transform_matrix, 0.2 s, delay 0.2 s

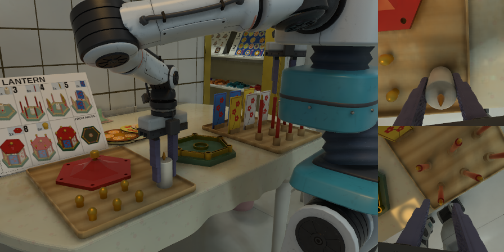R 306 -250 214, 0 0 -100, -71 -71 0, 40. L 358 263 39, 0 0 -100, -1 -100 0, 43. Base. Camera -203 745 391, 67 -69 -28, -71 -70 1
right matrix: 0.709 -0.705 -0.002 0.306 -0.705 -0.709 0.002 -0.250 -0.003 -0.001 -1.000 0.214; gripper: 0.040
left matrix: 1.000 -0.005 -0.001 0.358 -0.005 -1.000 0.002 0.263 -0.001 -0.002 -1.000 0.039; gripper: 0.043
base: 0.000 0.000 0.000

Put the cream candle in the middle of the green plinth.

left matrix: 1.000 -0.006 -0.001 0.358 -0.006 -1.000 0.002 0.262 -0.001 -0.002 -1.000 0.051; gripper: 0.033
